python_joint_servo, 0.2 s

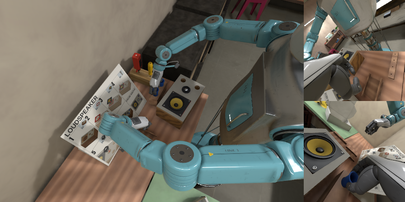R joints 73 29 -89 72 103 -48 -49, 515 -83 933, 0 0 -100, 16 99 0, 24, tips 15 26 124, 22 65 125, 4 65 125. L joints 95 26 -120 52 -34 82 64, 501 201 1003, 0 0 -100, 63 78 0, 5, tips 17 -33 107, 18 -61 108, 6 -44 74. Torso joints 400. Base. Camera 378 436 1734, 15 -48 -87, -95 -30 0
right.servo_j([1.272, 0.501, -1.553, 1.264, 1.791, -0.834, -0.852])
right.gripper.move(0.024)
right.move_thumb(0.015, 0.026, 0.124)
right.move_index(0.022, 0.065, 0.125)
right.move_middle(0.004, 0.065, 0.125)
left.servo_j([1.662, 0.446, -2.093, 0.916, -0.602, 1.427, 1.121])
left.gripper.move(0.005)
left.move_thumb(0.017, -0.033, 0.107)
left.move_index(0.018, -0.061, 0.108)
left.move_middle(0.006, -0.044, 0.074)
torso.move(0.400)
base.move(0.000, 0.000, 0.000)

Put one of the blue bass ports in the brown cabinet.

right.servo_j([1.330, 0.535, -1.564, 1.334, 1.798, -0.859, -0.794])
right.gripper.move(0.009)
right.move_thumb(0.016, 0.038, 0.121)
right.move_index(0.021, 0.056, 0.122)
right.move_middle(0.004, 0.061, 0.124)
left.servo_j([1.657, 0.443, -2.093, 0.911, -0.602, 1.426, 1.118])
left.gripper.move(0.004)
left.move_thumb(0.018, -0.033, 0.107)
torso.move(0.402)
